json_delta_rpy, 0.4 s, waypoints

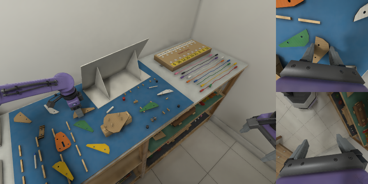R 361 -400 146, -1 0 -100, 97 22 -1, 94. L 538 348 31, 0 0 -100, 81 59 0, 49. Base. Camera 131 6 623, 69 4 -72, 6 -100 0

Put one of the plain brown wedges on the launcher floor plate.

{"right": {"position": {"x": -0.4, "y": -0.6, "z": -0.1}}, "left": {"position": {"x": -39.3, "y": -140.7, "z": 67.0}, "rotation": {"roll": 0.3, "pitch": 0.0, "yaw": 2.5}, "grip": 0.43}}
